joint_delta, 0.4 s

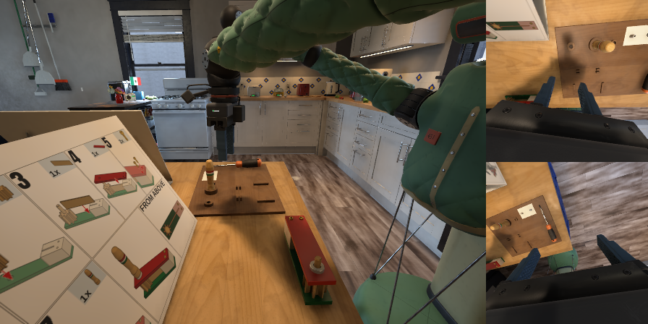R joints 125 43 -106 90 -65 98 -135, 803 -256 334, 0 0 -100, 0 -100 0, 110. L joints 120 37 -114 100 112 -82 45, 786 150 166, 0 1 -100, -20 -98 -1, 46. Torso joints 474. Camera 714 663 327, 6 -94 -34, -100 -6 -1

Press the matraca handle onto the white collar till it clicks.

R500501500501500499501500 L468406513399513506509500 T501
